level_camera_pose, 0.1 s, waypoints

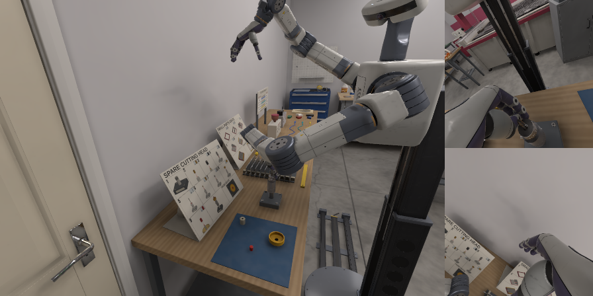R 102 -18 976, 0 100 0, -93 0 37, 96, tips 15 -12 123, 21 106 124, 4 106 125, -13 107 122, -28 104 102. L 214 489 863, 0 98 -19, -100 1 5, 0, tips 16 -60 117, 26 -53 125, 5 -51 123, -10 -43 55, -22 -42 51. Camera 630, -2 37 93, 100 5 0
R525495494500600500407500537096t500500500i500500500m500500500r500500500l500500500 L554622466500598481400501505000t500500500i500500500m500500500r500500500l500500500

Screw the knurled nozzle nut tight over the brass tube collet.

L553622466500598482400500504000t498505502i497507497m500503499r500499500l500500499
